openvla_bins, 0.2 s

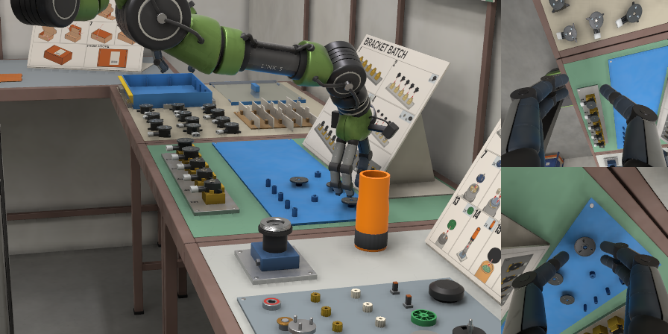R 189 31 1553, -2 96 28, -53 22 -82, 46, tips 0 -32 146, 12 31 147, -12 31 147. L -169 -237 1945, -2 96 28, 100 4 -7, 46, tips 0 32 145, 12 -31 147, -12 -32 147. Base. Camera 1311, 2 -96 -28

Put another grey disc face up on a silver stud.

128 132 129 128 141 131 93 128 128 128 128 128 128 128 128 128 128 128 128 128 128 128 94 128 128 128 128 128 128 128 128 128 128 128 128
